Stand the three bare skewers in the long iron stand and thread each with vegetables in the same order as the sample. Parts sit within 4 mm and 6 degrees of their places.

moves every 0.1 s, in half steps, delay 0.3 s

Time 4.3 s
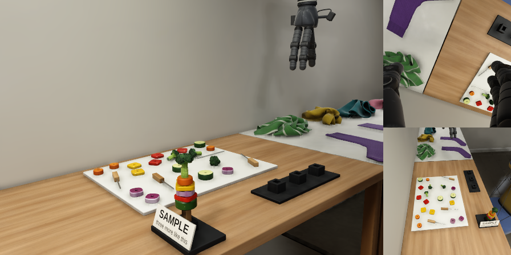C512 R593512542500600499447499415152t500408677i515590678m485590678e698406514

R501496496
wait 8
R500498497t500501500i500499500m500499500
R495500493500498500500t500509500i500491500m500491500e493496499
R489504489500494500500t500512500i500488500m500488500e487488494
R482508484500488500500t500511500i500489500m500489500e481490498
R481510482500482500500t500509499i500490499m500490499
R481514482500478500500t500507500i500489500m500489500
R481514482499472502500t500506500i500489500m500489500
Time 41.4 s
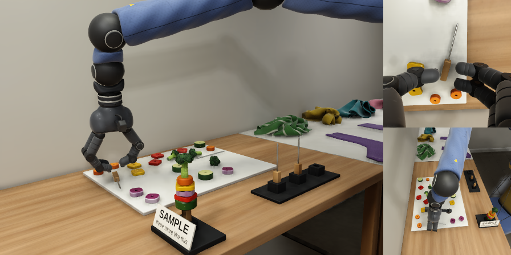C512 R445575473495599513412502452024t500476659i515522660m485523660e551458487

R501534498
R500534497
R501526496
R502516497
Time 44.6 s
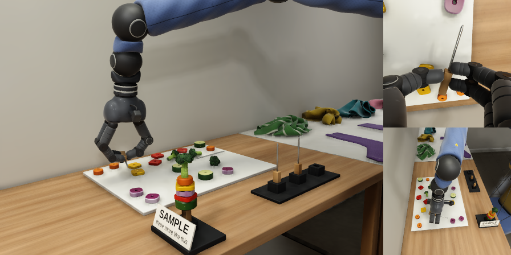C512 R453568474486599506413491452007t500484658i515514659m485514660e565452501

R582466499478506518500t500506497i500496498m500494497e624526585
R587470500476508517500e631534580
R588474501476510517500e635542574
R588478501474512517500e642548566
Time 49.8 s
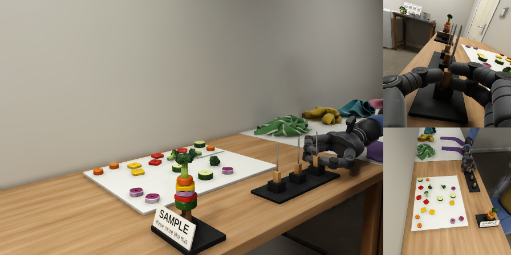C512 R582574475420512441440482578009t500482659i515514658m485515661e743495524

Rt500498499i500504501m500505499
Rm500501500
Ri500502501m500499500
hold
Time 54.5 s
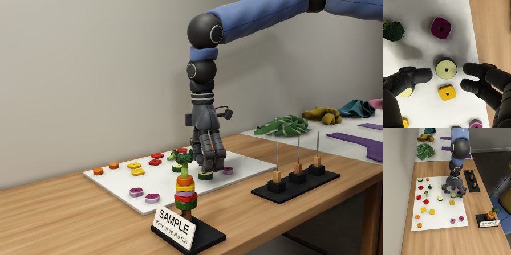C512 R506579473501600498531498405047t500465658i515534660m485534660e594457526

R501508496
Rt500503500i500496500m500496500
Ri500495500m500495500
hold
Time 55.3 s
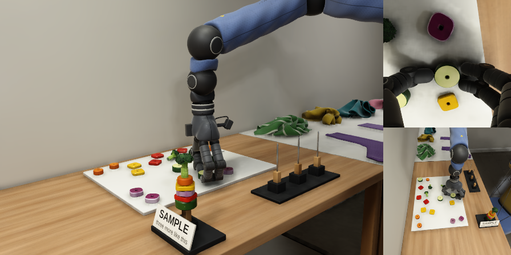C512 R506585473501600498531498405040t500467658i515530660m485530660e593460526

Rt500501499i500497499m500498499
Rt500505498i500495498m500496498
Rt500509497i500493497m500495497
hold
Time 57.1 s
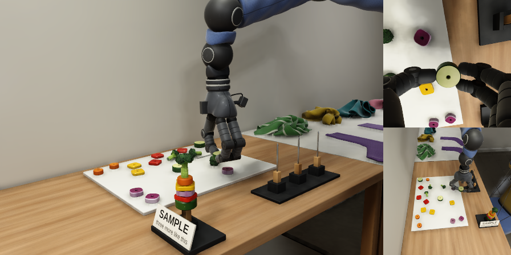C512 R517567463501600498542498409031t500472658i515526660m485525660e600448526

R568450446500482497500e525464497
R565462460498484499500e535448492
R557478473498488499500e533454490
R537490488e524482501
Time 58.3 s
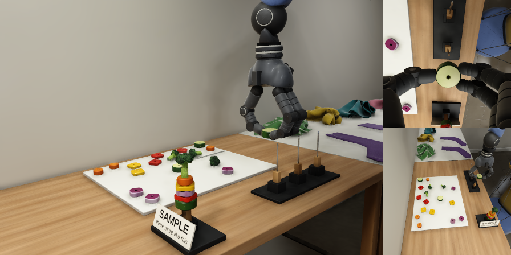C512 R544550446502600498562497421031t500472658i515526660m485525660e611430524

R528510517
R526512515
R515510510
R506508502
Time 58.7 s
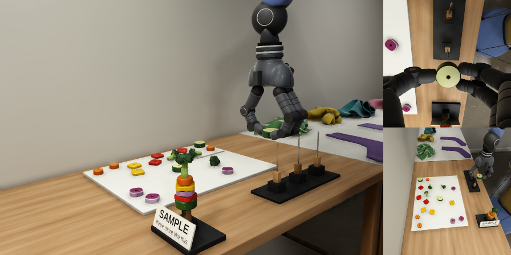C512 R545550446502600498562497421031t500472658i515526660m485525660e613431525

R502508497
R501508496
R501508498
R501510498
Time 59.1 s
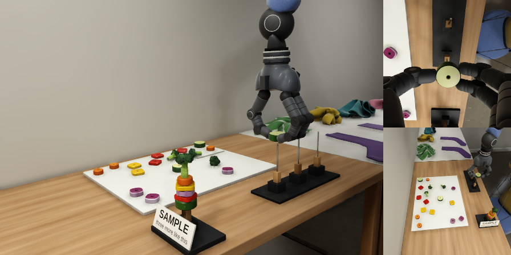C512 R549553449502600497562497421031t500472658i515526660m485525660e616433528

R501512498
R500524497e496514505
R500534497e491520505
R501540496e488528509
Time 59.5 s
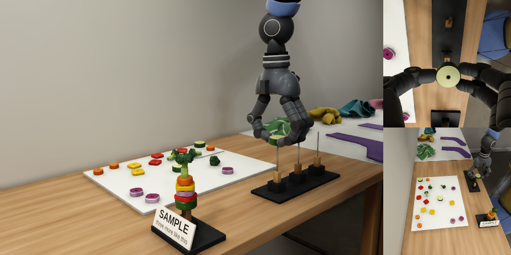C512 R549555449502600497562497421031t500472658i515526660m485525660e615435528

R501542496
R500540497
R501536498
R501528498
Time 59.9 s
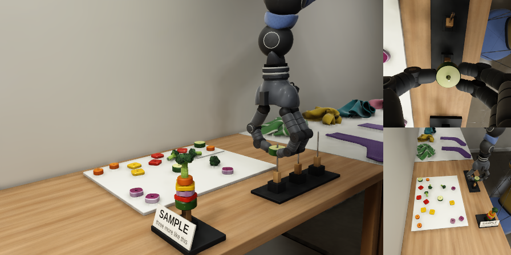C512 R549563449503600497561496421031t500472658i515526660m485525660e612439528

R501516496t500505498i500494498m500494498
Rt500502499i500498499m500498499
Rt500499500i500501500m500501500
Rt500498500i500502500m500502500
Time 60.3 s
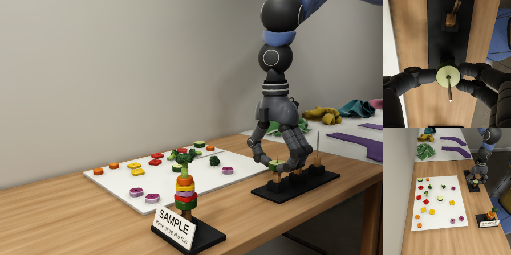C512 R549571449503600497561496421031t500472658i515526660m485525660e609445529

R501498498t500497500i500503500m500504500
Rt500496500i500504500m500504500
Rt500495500i500505500m500506500
Rt500497501m500504500
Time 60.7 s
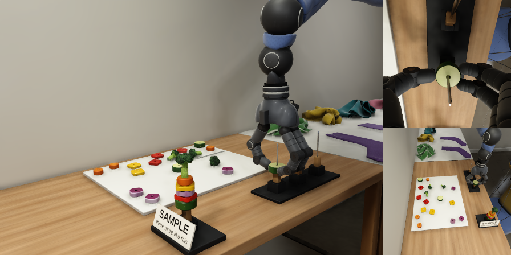C512 R549572449502600498562497421035t500470658i515528660m485527660e609445530

Ri500502500
hold
hold
hold
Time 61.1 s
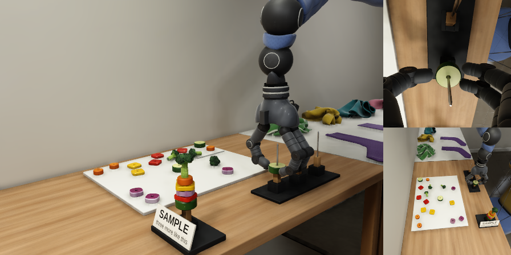C512 R549572449502600497561497421045t500465659i515533660m485533660e609445530

R500486497
R500472497
R502448497e524470499
R501428498t500501500i500499500m500499500e532456495
R495416506500504500500i500498499m500498499e538454494
R485418519500514500500i500499500m500499500e541458497
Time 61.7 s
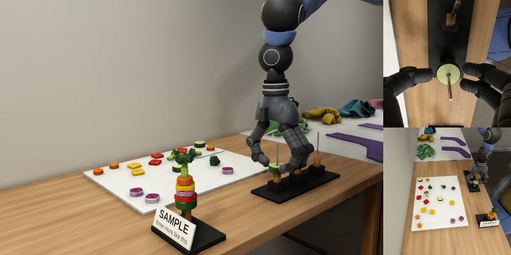C512 R549570449502600497561497421045t500466659i515533660m485533660e610444529

R468446541501532498500e532476502
R453476563501550498500e521472493
R447494573501558498500e512484497
R446500575503560500500e505508507
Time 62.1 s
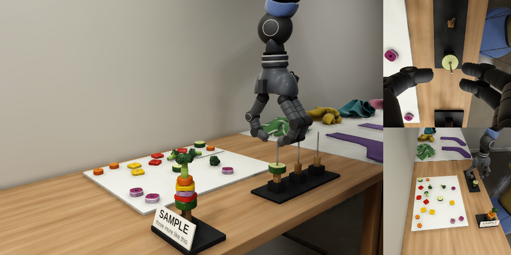C512 R547553451501600497558497418043t500466659i515532660m485532660e618433528

R447508578503562500500e498520509
R448510576503560500500
R448512576504560501500
R447516578504562501500
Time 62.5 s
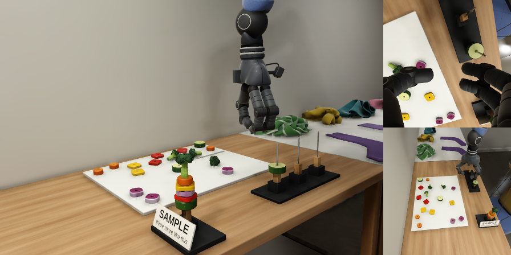C512 R536550467502600497519497402043t500466659i515532660m485532660e620430528

R447518578504562501500e481528505
R447520578504562501500e478526503
R444520578504562501500e472532503
R445520576504560501500e470534502
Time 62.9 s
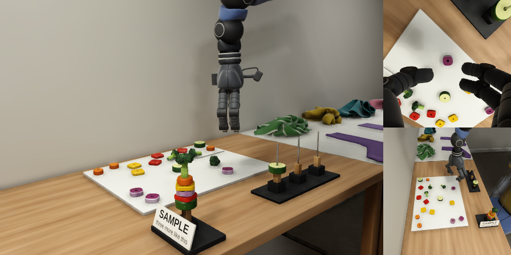C512 R524554485502600497472498404043t500466659i515532660m485532660e618436529

R447522578504560501500e467536500
R447524578503562502500e464540500
R445526576503562502500e461540497
R445528576504562501500e454544494
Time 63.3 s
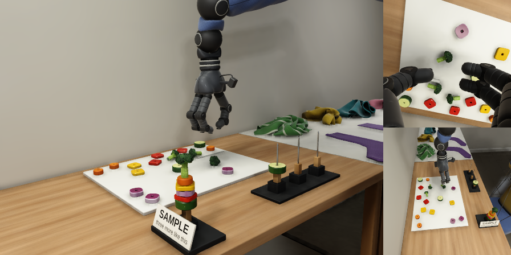C512 R512558503502600498431500427043t500466659i515532660m485532660e612441529

R446530575504560501500e451546492
R447532573503558502500e452546490
R454532565503550502500
R462532552504538501500
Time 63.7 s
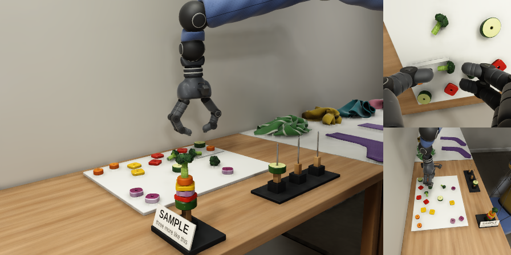C512 R499565521502600498406501467043t500466659i515532660m485532660e603449529

R478528531504522501500
R489522511
R497508500
hold
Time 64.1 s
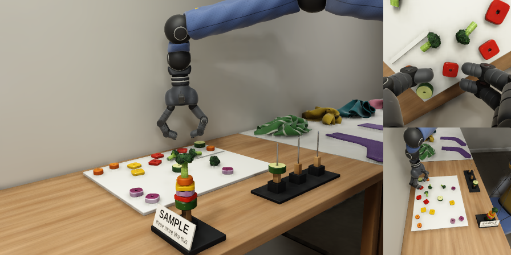C512 R489572536502600499400502505043t500466659i515532660m485532660e594458526

R501498498502500501500
hold
hold
hold
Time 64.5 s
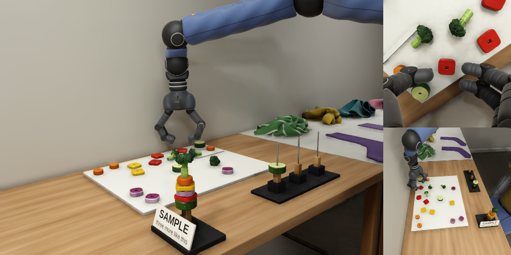C512 R487575538501600500400501508043t500466659i515532660m485532660e592460526

R502512497
R504528498
R504534498500502500500
R500530497
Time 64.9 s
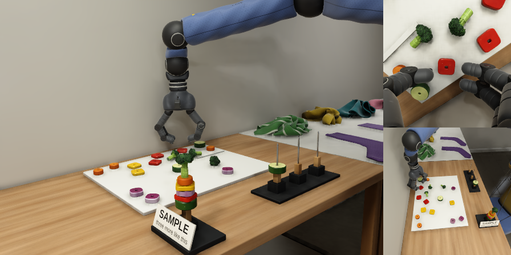C512 R487575538501600500400501508043t500466659i515532660m485532660e592461526

R500524497e490516497
R500516497
R500504497
R502504497
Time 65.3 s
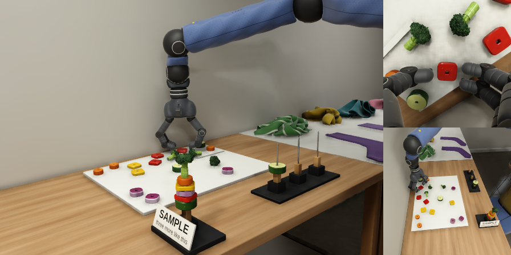C512 R488583538501600500400501509043t500466659i515532660m485532660e592465527

Rt500505500i500497501m500496501
Rt500506500i500496501
Rm500496501
Rt500503500i500496501m500495501
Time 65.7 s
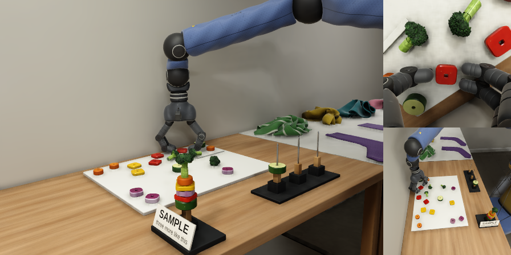C512 R487585538501600500400501509042t500467659i515532659m485531659e591465526

Rt500502500i500496501
Rt500499500i500496500m500500501
Rt500497500i500495500m500501500
Rt500501499i500499500m500498500
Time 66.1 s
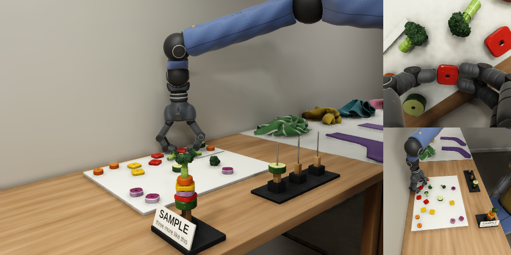C512 R487585538501600500400501509033t500472659i515528660m485527660e591465526

Rt500508497i500495498m500493498
R504502498t500514494i500492496m500489496
Rt500514494i500490496m500489496
Rt500514494i500489496m500488496
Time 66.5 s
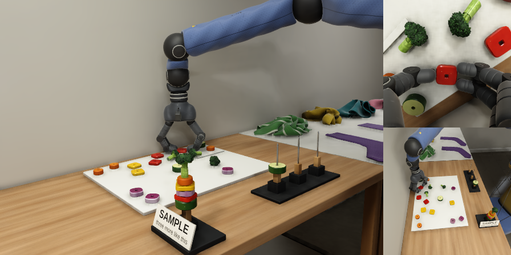C512 R487585538501600500400501509032t500471658i515524659m485526659e591465526

hold
Ri500489496m500488496
Rm500487496
R502500497
R502490497
R504478495500498500500
R507456488500492500500
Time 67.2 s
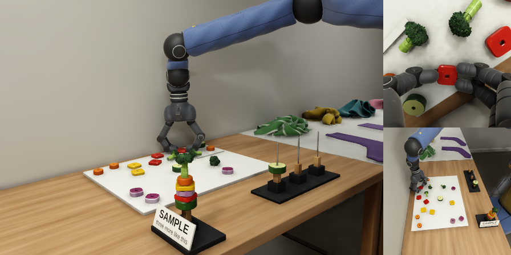C512 R488585538501600500400501509026t500475658i515523659m485524659e591465526

R514438476500484500500
R524432453500466500500
R534436435500450500500e527448501
R539444424500444500500
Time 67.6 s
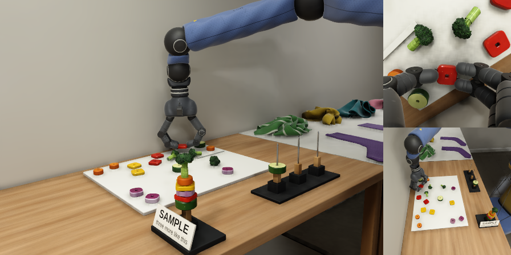C512 R489579537501600500400501505026t500475658i515523659m485523660e593463527

R543452419498442499500
R544462418500442497500
R546466416500440497500e524464499
R547468412498440499500e522466497
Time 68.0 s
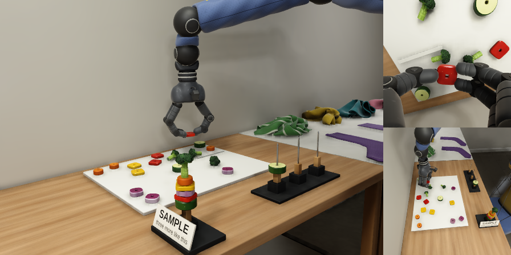C512 R496566523499600501405500468026t500475658i515523659m485523660e601451528

R548470413498440499500e522470497
R548474413500440497500e518474496
R548476413500442497500e514476496
R548478413498442499500e514476496
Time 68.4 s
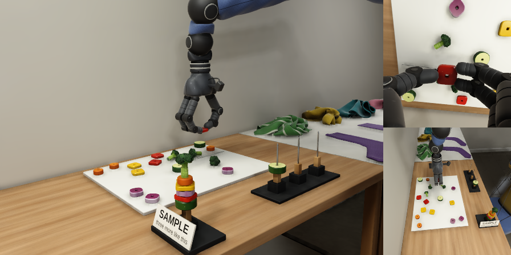C512 R506559505499600501429500429026t500475658i515523659m485523660e608442528

R548480413497440498500e514476496
R548482413500440497500e506478492
R550484414500440497500e503482492
R550484414500442497500e503480492
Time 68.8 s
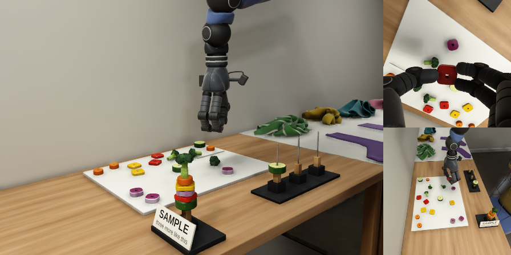C512 R517554486499600501467501405026t500475658i515523659m485523660e613435527

R548486416498442499500e503478490
R550488417498440499500m500487494
R552488418500442497500
R553492420500444497500
